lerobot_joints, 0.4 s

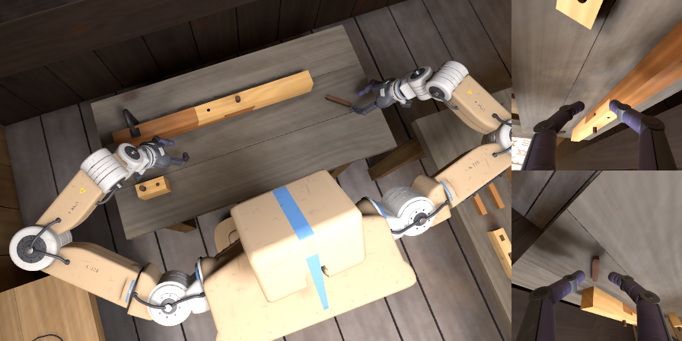R joints 125 81 -122 111 -59 14 -17, 394 -394 61, 32 38 -87, -76 65 0, 35, tips 0 -26 146, 0 25 147. L joints 108 52 -92 119 -65 9 12, 414 195 118, 24 -43 -87, 87 50 0, 37, tips 0 27 146, 0 -26 147. Torso joints 416. Base. Camera 70 74 1116, 20 -7 -98, -34 -94 0
{"right_j1.pos": 125.1, "right_j2.pos": 81.5, "right_j3.pos": -122.4, "right_j4.pos": 111.1, "right_j5.pos": -59.3, "right_j6.pos": 14.1, "right_j7.pos": -16.7, "right_grip.pos": 27, "right_thumb_x.pos": 0.0, "right_thumb_y.pos": -26.0, "right_thumb_z.pos": 145.7, "right_index_x.pos": 0.0, "right_index_y.pos": 25.3, "right_index_z.pos": 146.6, "left_j1.pos": 108.1, "left_j2.pos": 52.2, "left_j3.pos": -91.9, "left_j4.pos": 118.9, "left_j5.pos": -64.8, "left_j6.pos": 8.7, "left_j7.pos": 11.7, "left_grip.pos": 29, "left_thumb_x.pos": 0.0, "left_thumb_y.pos": 26.9, "left_thumb_z.pos": 146.2, "left_index_x.pos": 0.0, "left_index_y.pos": -26.4, "left_index_z.pos": 147.1, "t1.pos": 416.5, "forward.pos": 0.0, "left.pos": 0.0, "turn_left.pos": 0.0}

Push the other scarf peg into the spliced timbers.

{"right_j1.pos": 125.1, "right_j2.pos": 81.4, "right_j3.pos": -122.4, "right_j4.pos": 111.1, "right_j5.pos": -59.3, "right_j6.pos": 14.1, "right_j7.pos": -16.6, "right_grip.pos": 28, "right_thumb_x.pos": 0.0, "right_thumb_y.pos": -26.2, "right_thumb_z.pos": 145.8, "right_index_x.pos": 0.0, "right_index_y.pos": 25.7, "right_index_z.pos": 146.7, "left_j1.pos": 110.4, "left_j2.pos": 70.2, "left_j3.pos": -90.4, "left_j4.pos": 125.3, "left_j5.pos": -70.2, "left_j6.pos": 15.5, "left_j7.pos": 1.6, "left_grip.pos": 29, "left_thumb_x.pos": 0.0, "left_thumb_y.pos": 27.4, "left_thumb_z.pos": 146.0, "left_index_x.pos": 0.0, "left_index_y.pos": -26.3, "left_index_z.pos": 147.1, "t1.pos": 416.4, "forward.pos": 0.0, "left.pos": 0.0, "turn_left.pos": 0.0}
